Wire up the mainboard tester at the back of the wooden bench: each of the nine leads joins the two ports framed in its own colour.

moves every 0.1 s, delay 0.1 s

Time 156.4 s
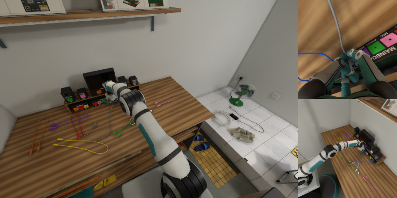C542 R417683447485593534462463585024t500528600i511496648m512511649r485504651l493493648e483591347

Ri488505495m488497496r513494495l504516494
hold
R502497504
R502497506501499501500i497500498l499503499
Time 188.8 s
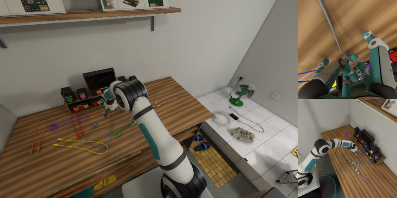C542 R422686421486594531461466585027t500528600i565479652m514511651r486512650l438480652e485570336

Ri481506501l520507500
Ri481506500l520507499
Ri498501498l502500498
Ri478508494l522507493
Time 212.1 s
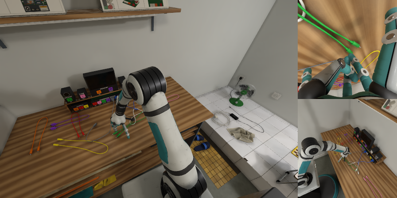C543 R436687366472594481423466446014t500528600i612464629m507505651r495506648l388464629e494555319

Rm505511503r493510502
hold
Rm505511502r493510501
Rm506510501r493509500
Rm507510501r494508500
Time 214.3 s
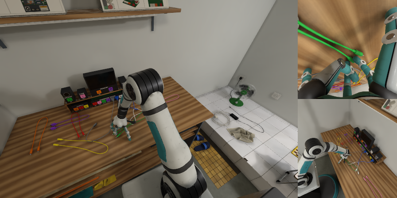C543 R438695366472594481423466446035t500528600i612464629m514519646r485520646l388464629e492558323

R501500499
hold
hold
Rm497496500r503496500
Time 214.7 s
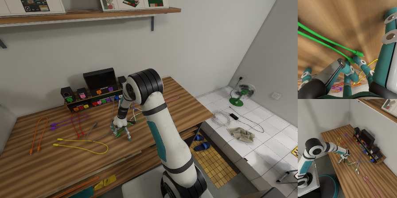C543 R438695366472594481423466447035t500528600i612464629m514519646r485520646l388464629e492558323

hold
Rm497496500
Rm497496500r503496500
Rm497496500r503496500
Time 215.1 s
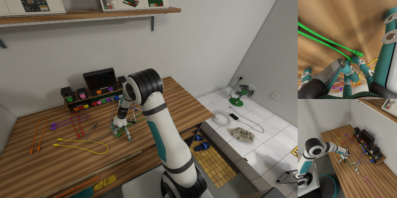C543 R438695366472594481423466447031t500528600i612464629m512517647r487517647l388464629e492558323

Rm497496500r503496500
Rr504497500
Rm496497500r504497500
Rm495497500r505497500
Rm494496498r506496498
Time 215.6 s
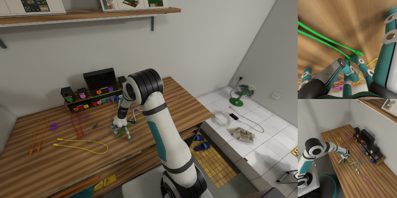C543 R438694366472594480423466447028t500528600i612464629m512515649r489515649l388464629e492558323

Rm491494496r508493496
Rm490493495r509493495
Rm490494495
R502500500
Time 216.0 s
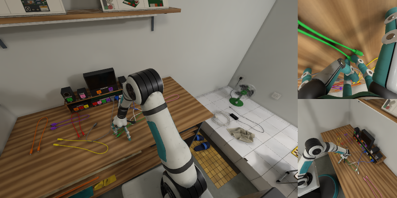C543 R438694366471594480423465447027t500528600i612464629m511514649r489514649l388464629e492558323

R502499500r509495496
R502496500m490497496r509497496
R501494499
R501491499
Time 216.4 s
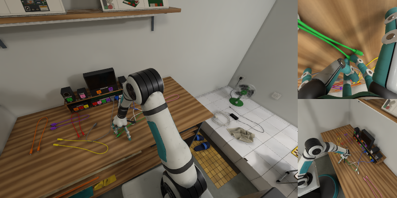C542 R443690372472594480423466446024t500528600i612464629m511512648r489511648l388464629e498555329

R501488499
R501486500
R502486499
R501491500
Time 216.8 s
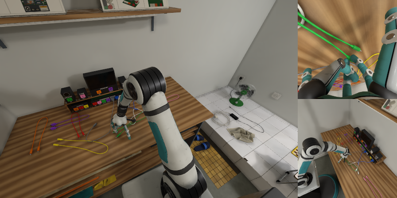C543 R438689366472594481423466446024t500528600i612464629m511512648r489511648l388464629e494556320

R501496500
hold
hold
Ri495502504m490497496r509497496l506502505
Ri490503508m490496496r509496496l510503508
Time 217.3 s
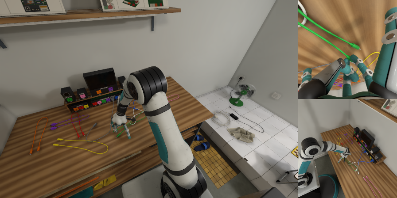C543 R438687366472594481423466447024t500528600i612464629m511512648r489511648l389464629e494555319

Rm490496495
Ri490503507l510503507
Ri490503507l510503507
Ri490504506l510503506
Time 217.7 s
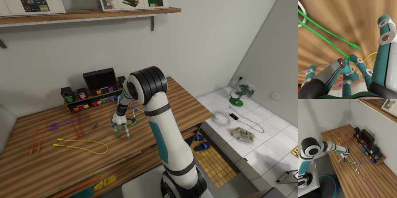C543 R438687366472594481423466447022t500528600i601467638m510510647r489509647l400467638e494555319

Ri489504506l511503506
Ri489504505m491497496l511504505
Ri489503505l511504505
Ri489503504l511504504
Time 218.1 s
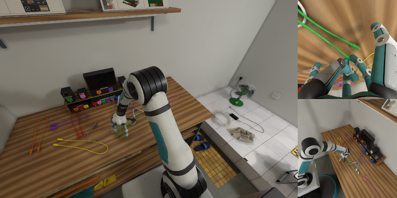C543 R438687366472594481423466447022t500528600i588472645m510510647r489509647l412471645e494555319

Ri489504504r509497496l511504504
hold
Ri500500499l499500498
Ri489504502l512504502
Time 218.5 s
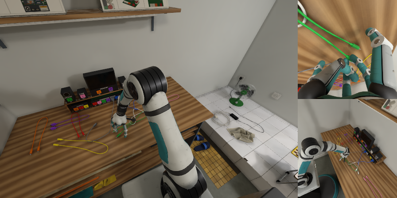C543 R438687366472594481423466447021t500528600i577475649m510509647r489508647l423475649e494555319

Ri488504502
Ri491503502l509503502
Ri493502502l507502502
Ri494502502l507502502
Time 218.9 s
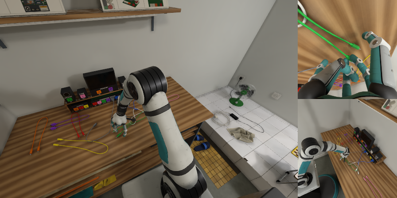C543 R438687366472594481423466447021t500528600i567478650m510509647r489508647l433478651e494555319

Ri494502502
Ri493502502l508502502
Ri492502501l508502501
hold
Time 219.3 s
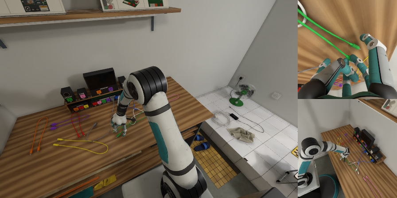C543 R438687366472594481423466447021t500528600i560481653m510509647r489508647l441481653e494555319

hold
R501498502500506500500
R501498505500512500500
R502498507500514500500
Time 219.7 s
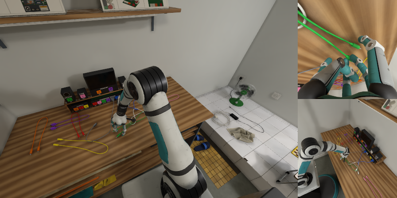C542 R443684373471594482420466451021t500528600i555482653m510509647r489508647l445482653e500551326

R502498507500514500500
R501497507500514500500
R501497507500515500500
R501497507501515500500
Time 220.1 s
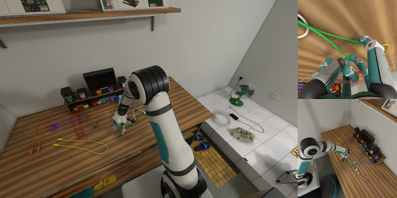C543 R438687370468594489411466469021t500528600i555482653m510509647r489508647l445482653e496553319

R502498506501514501500
R502498506500514501500
R501498507500514500500
R501497507500514500500
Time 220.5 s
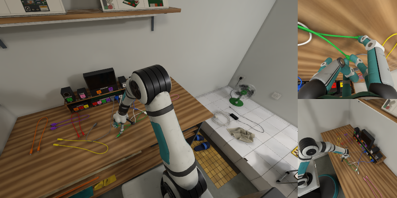C543 R438686373466594496407466489021t500528600i555482653m510509647r489508647l445482653e497552318

R501497506500514500500
R502497506500515500500
R501498506500515500500
R501498507500514500500
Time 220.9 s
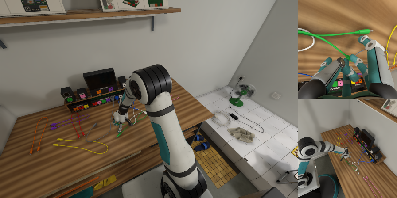C543 R438685377466594504407466510021t500528600i555482653m510509647r489508647l445482653e497552316

R501498507500514500500
R501497507501514500500
R501497507501514500500
R501497506500514500500
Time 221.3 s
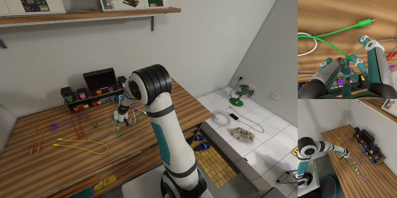C543 R438685380468594511411466529021t500528600i555482653m510509647r489508647l445482653e497551315

R501498507500515500500
R501498507500515500500
R501498507500514500500
R501497506500514500500
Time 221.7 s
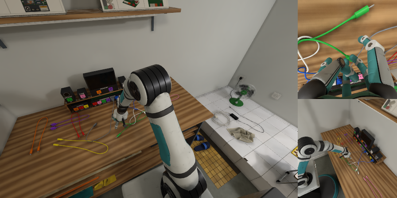C543 R438684383471594518419466548021t500528600i555482653m510509647r489508647l445482653e496551315

R501498506500513501500
R501498504501508501500
R502499501500503500500
hold
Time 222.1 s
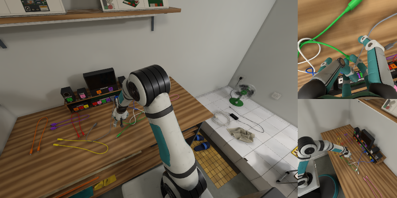C543 R438684386473594522427465559021t500528600i555482653m510509647r489508647l445482653e496551315

hold
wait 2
Ri491503499l508503499
Ri489504499l511504499
Ri493503500l508503500
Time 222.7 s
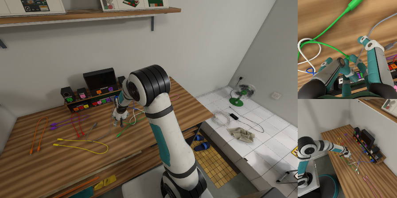C543 R438684386474594522428466560021t500528600i554482653m510509647r489508647l447482653e496551315

Ri495502501l505502501
Ri495501501l505502501
Ri494502501l506502501
Ri493502500l507502500
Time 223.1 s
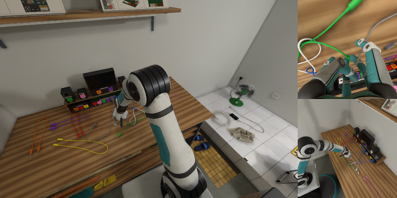C543 R438684386474594522428466560021t500528600i544486653m510509647r489508647l457486653e496551315

Ri493502500l508502500
hold
hold
hold
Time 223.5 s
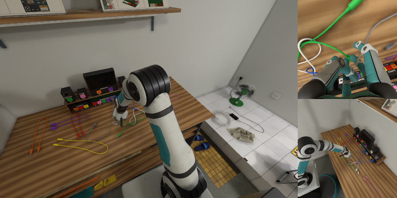C543 R438684386474594522428466560021t500528600i537488653m510509647r489508647l464488653e496551315

hold
Ri489504497l511504497
Ri492503499l509503498
Ri493503499l508503498
Ri494502499l507502499
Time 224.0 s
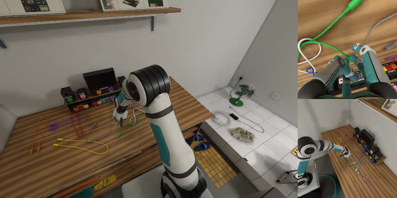C543 R438684386474594522428466560021t500528600i530490652m510509647r489508647l472491652e496551315

Ri493502499l507502499
Ri493502499l507502499
Ri493502498l507503498
hold
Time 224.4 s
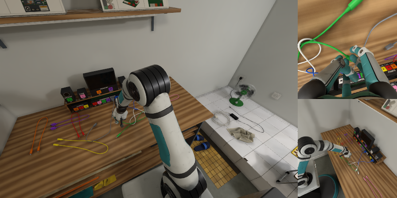C543 R438684386474594522428466560021t500528600i522493651m510509647r489508647l480493651e496551315

hold
Rt500500499i494502497l506502497
Ri494502498l508502497
Ri494502499
Ri495502499l507503497
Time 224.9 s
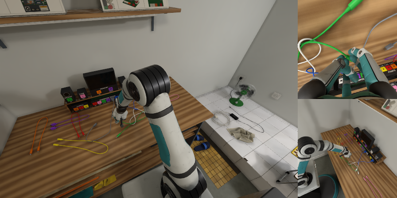C543 R438684386474594522428466560021t500528600i516495648m510509647r489508647l486495648e496551315

Rt500500501i494502498l506503498
Ri493503497
hold
hold
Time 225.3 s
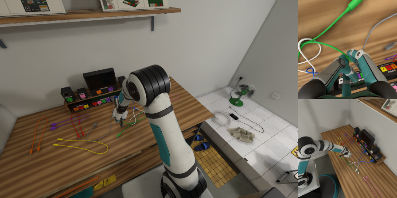C543 R438684386474594522428466560021t500528600i511496647m510509647r489508647l491495647e496551315

Rt500500498i492504496l506505496
Rl508507494
Rt500500499i492505495l508508494
Rt500500501i491505495l508509494
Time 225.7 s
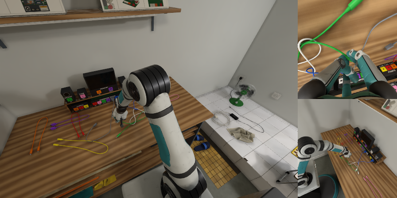C543 R438684386474594522428466560022t500528599i510496647m510510647r489509647l491496647e496551315

R500497500500501500500i491505494r509496496
R497490503499503500500i490505494r509495495
R492483508498504501500
R485479516498506501500
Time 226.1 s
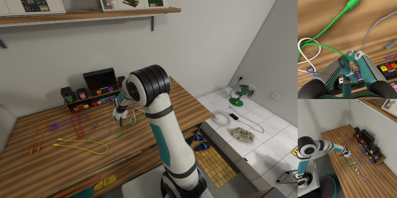C543 R438683386474594522428466561023t500528600i509498647m510511647r489510648l491498647e496551314

R479479523498507500500
R475480526498507500500
R473482527499507500500
R473484528500508500500
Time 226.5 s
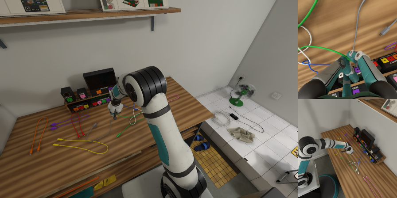C543 R429674395476595521435468569023t500528600i509498647m510511647r489511648l491498647e493553316

R474486528500508500500
R474487528501508500500
R474489528502509500500
R475490528502509500500
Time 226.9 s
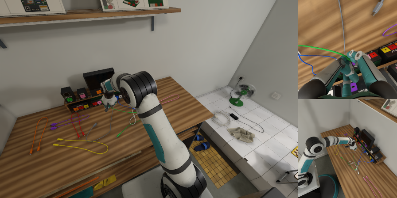C542 R423666412479595522442469575023t500528600i509498647m510511647r489511648l491498647e491558329

R477492527502509500500
R479495526502508500500
R482497523502508500500
R487499518502507500500
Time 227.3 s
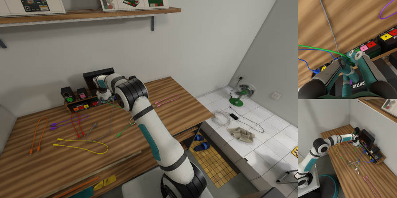C542 R412662425483595527452468582023t500528600i509498647m510511647r489511648l491498647e484569335

R492500512502505500500
hold
R501499501501501501500
hold
